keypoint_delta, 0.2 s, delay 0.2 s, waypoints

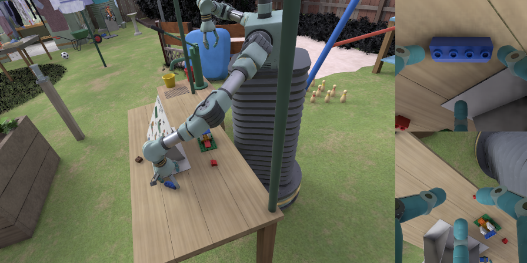R 19 382 1404, 0 100 0, 46 0 -89, 39, tips 0 -28 146, 24 14 146, -24 14 146. L -252 771 666, 9 98 17, -99 10 -4, 88, tips 0 52 147, 45 -26 147, -45 -26 147. Base. Camera 802, -10 60 79, 99 16 0

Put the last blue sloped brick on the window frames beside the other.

R500500501501500498501499498t500501500i500500500m500501500 L501508501493499499503501497t500501500i500499500m500500500 B500500500
